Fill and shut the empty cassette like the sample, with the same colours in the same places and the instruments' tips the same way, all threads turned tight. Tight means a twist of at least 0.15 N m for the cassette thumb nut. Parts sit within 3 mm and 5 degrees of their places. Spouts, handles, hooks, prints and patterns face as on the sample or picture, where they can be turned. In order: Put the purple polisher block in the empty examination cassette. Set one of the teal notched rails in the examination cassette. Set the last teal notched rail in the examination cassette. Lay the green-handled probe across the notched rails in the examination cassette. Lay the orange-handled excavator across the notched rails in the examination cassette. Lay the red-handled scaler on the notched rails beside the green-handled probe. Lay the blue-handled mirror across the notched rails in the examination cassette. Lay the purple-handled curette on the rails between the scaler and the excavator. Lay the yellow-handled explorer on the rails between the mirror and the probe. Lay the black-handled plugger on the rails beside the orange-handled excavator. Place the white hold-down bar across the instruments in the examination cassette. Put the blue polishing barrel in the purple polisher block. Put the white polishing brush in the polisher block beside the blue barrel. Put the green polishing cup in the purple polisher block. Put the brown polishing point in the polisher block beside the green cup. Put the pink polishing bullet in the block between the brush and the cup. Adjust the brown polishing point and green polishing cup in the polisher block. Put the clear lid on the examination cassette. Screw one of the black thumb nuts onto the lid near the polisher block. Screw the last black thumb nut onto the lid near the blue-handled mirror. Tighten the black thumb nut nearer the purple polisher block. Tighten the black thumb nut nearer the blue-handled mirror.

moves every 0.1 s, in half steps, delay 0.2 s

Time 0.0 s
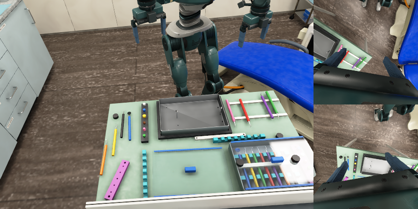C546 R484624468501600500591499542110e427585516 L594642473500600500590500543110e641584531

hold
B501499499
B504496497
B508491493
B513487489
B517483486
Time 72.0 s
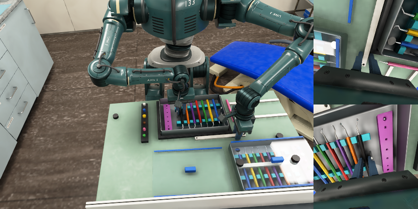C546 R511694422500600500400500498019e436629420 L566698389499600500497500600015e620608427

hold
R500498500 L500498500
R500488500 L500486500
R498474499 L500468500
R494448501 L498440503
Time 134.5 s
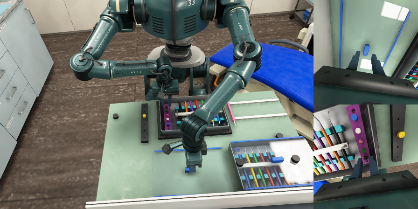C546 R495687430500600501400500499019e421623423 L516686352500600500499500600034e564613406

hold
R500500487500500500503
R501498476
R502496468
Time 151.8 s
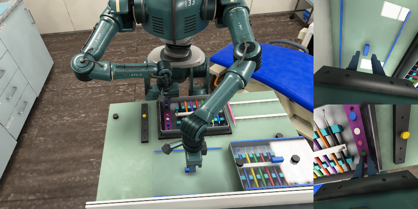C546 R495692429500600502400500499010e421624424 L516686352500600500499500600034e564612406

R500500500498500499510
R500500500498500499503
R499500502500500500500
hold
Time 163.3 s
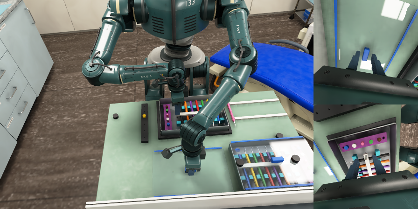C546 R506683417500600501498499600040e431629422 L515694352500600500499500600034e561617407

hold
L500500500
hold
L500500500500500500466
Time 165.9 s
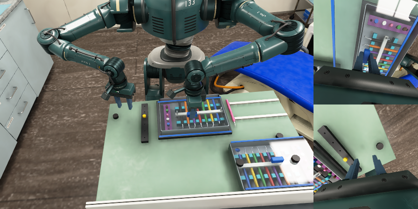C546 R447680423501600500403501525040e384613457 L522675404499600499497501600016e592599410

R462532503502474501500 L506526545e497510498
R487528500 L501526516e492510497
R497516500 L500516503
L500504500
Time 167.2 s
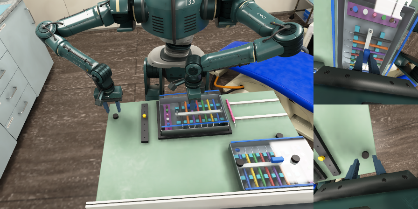C546 R435687424500600501400500499040e379612469 L523681417500600500496500600016e593602410

R501518498500474500500 L500516500
R501524498500466500500 L500518500
R500528500500472500500 L500516500
R500528500500484500500 L500512500
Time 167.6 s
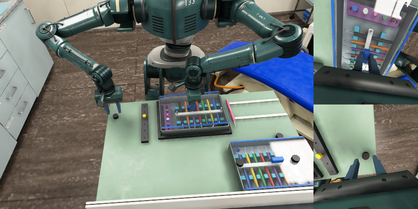C546 R436689424500600501401500487040e379612468 L523683417500600500496500600016e593603410

R500524500
R500518500
R500510500
hold
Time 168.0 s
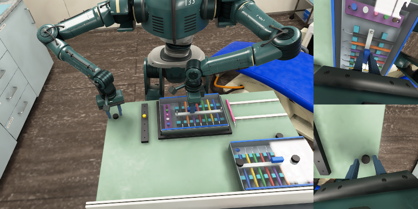C546 R436695424500600501404500473040e380614467 L523685417500600500497500600016e593605410

hold
R500498500500500500460 L500502500500500500510
hold
hold
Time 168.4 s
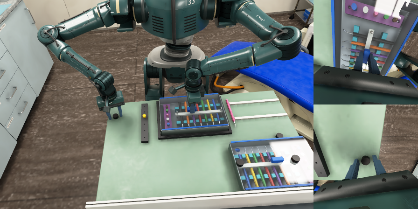C546 R436697424500600501404500474040e380615466 L523685417500600500497500600016e593605410

hold
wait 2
R500498500 L500498500
R500488500 L500488500
R506476499500498500500 L503476500500498500515
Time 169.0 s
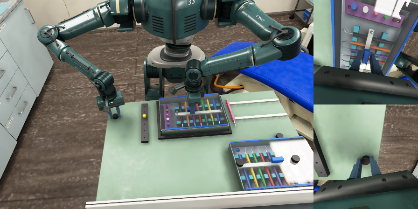C546 R436696424500600501404500473024e380615467 L523686417500600500497500600026e593605410

R525462497500490500500 L515458494500490500500
R548456494500482500500 L533448487500476500500
R576462490500472500500e524498436 L561466476501454498500
R594472489500464500500 L584492466501436498500
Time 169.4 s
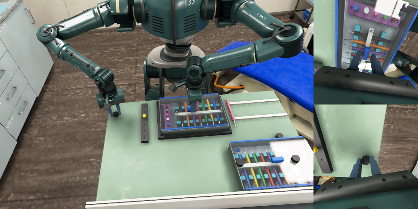C546 R438691424500600500404500471024e380614466 L524680417500600500493500600035e595602411

R603478488500460500500 L598504462500428500500e585498553
R605480488501460498500 L599506460500428500500
R604480489501460498500 L596506460500428500500
R603480488500460497500 L596508463501428498500
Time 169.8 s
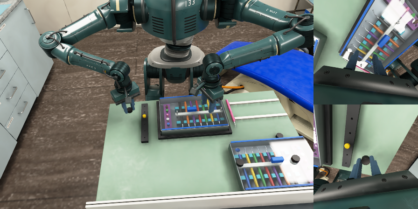C546 R457685422500600500415500447024e389615449 L541676410500600500452500588041e612599420

R603480488498460499500 L598506462500428497500
R603480488500462500500 L596506460498428499500
R603478488500462500500 L596506460498428499500e541502555
R601482490500462497500e593490448 L598506462500428500500e532498547
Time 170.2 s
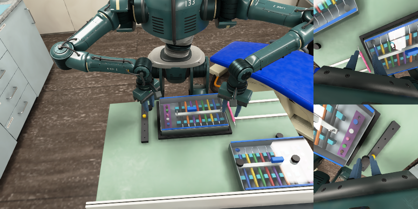C546 R480680420501600501435501424024e406616431 L562678402500600501413500549041e626601433

R589496490500466497500 L596504460500428500500
R572510492498472499500 L595504462498428499500
R541522496500484500500 L595506462500428497500
R514524498500494500500 L594508464501430498500
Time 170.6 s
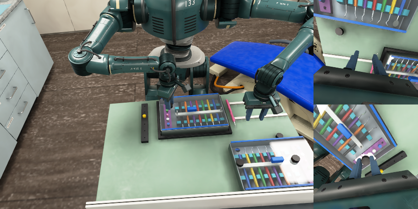C546 R501677417501600501458501409024e426615420 L584679394499600500400499496041e634601444

R501516498 L577522469500442500500
L560536475498456499500
L533538487498476499500
L511528496498492499500
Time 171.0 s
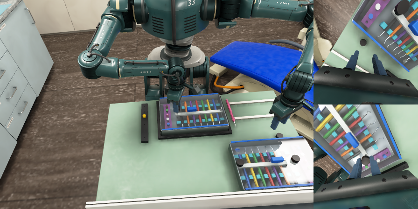C546 R507681417501600501466501406024e432617418 L603682387500600501415500448041e636603449

L500514500
hold
hold
L500500500
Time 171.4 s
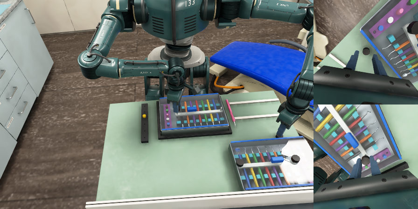C546 R507681417501600501465501406024e432617418 L608688385500600500421500438041e636605448

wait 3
R500506500 L500506500
R500514500498498499500 L497514500500502500500
R500516500 L497522500500504500500
R499514502500500500500 L497526500500504500500
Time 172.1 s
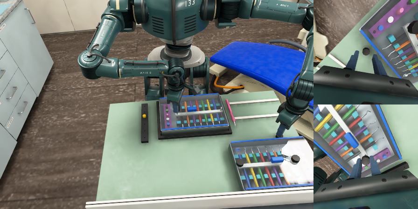C546 R506682417501600501465501406024e432618418 L608689385500600500421500439041e636605448

R499510502 L499526502
R500504500 L500526500e494498488
L500522500e495500491
L500514497
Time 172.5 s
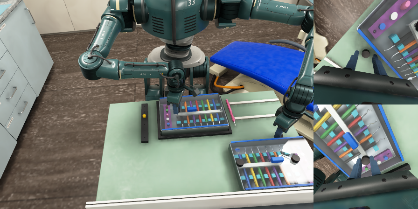C546 R506684417501600500466501406024e432619419 L607694386500600500420500440041e635606446

L500508500
hold
hold
L500500500500500500460
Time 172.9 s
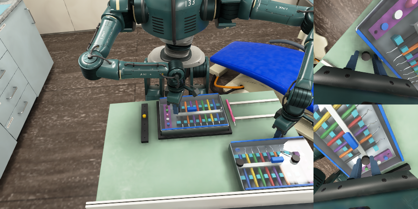C546 R506684417501600500466501406024e432619419 L607697386500600500420500440041e634606445

hold
hold
hold
hold
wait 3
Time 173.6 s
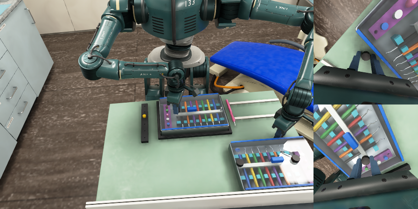C546 R506684417501600500466501406024e432619419 L607697386500600500420500440026e634606445

L500498500
L500488500
L497476500
L480462513500492500500
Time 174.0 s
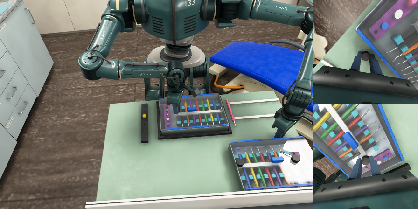C546 R506684417501600500466501406024e432619419 L607697386500600500420500440024e634606445

L459454527502484501500
L437458542502476501500
L420470552500468500500
L413476557500466500500
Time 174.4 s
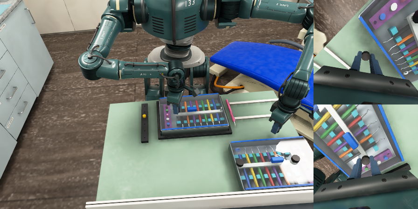C546 R506684417501600500466501406024e432619419 L601688390500600500425500434024e636604448

L410476557502466501500
L412476558502464501500e488492476
L412478558502464501500e480492470
L412478556502466501500e473492459
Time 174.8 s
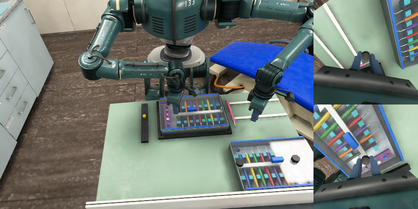C546 R506684417501600500466501406024e432619419 L582682402500600500444500417024e636604448

L413478557502466501500
L421490553502468501500
L433506544500472500500
L459518527500482500500
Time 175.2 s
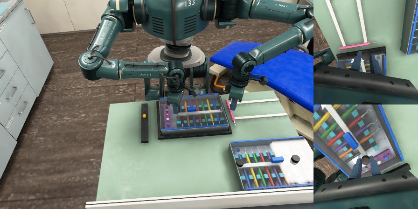C546 R506684417501600500466501406024e432619419 L562677414500600500467500406024e631602440

L484524511
L497518500
hold
L501502498
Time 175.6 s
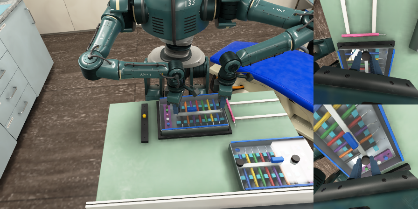C546 R506684417501600500466501406024e432619419 L555681419500600500477500403024e625604432

hold
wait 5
L500506500
L500512500
L498516499
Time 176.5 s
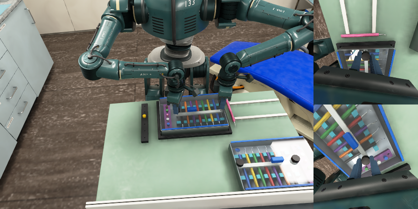C546 R506684417501600500466501406024e432619419 L555682418500600500477500403024e625605432

L498514499
L500508500
hold
hold
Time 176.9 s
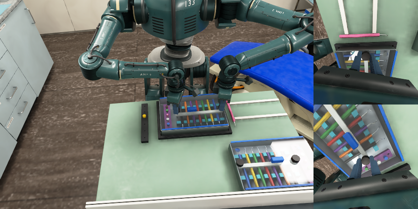C546 R506684417501600500466501406024e432619419 L555685418500600500477500403024e625606431

hold
R500504500500536500500 L500502500500536500500e495494496
R500504500500576500500 L500502500500572500500
R500504500500598500500 L500502500502590501500
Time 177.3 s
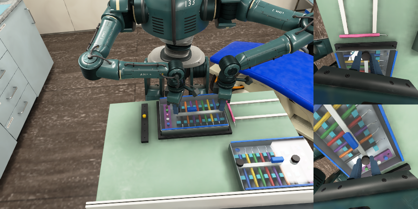C546 R506684417501600500463501407024e432619419 L555685418500600500474500404024e625606431

R500504500500606500500 L502502501502598501500e495490496
R500504500500610500500 L502502501500602500500
R500504500500612500500 L502502501500604500500
R500504500500612500500e502516504 L502502501500604500500e495488496
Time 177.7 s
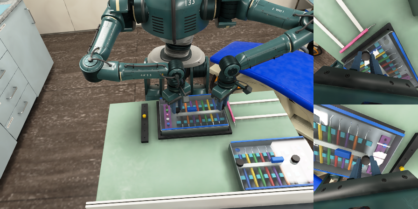C546 R506684417501600500410501456024e431623420 L555685418500600500418500443024e624604431

R500504500500612500500 L503502500500604500500
R500504500501612498500 L503502500502604501500
R500504500501612498500 L503502500500602500500e495488496
R500504500500614500500 L503502500500602500500
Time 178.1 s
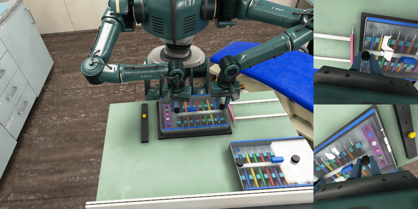C546 R506684417500600500407500536024e431627421 L555685418500600500401500517024e623602430

R500504500500614500500 L503502500500604500500e495486496
R500504500500612500500 L503502500500604500500
R500504500500612500500 L503502500500604500500
R500504500501612498500 L503502500500604500500e502500501
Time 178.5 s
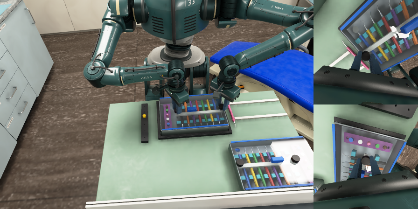C546 R506684417500600500464500593024e432633423 L555685419500600500442500581024e622599429

R501504498501612498500 L503502500500604500500
R500504500500612500500 L503502500500602500500
R500504500500612500500e504514508 L504502498500604500500
R500504500500612500500e501508506 L503502500501604498500e503508502
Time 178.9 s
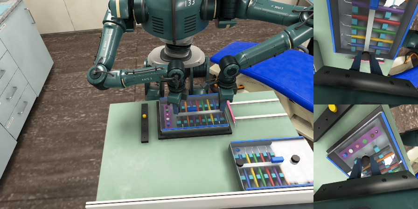C546 R506684417500600500544499590024e432639426 L555685419500600500515500599024e622598428

R500504500501614498500e499500502 L504502498501604498500
R500504500501614498500e500504503 L504502498500604500500
R500504500500612500500e498500499 L504502498500602500500
R500504500501612498500e499506504 L501502498501602498500e500506500
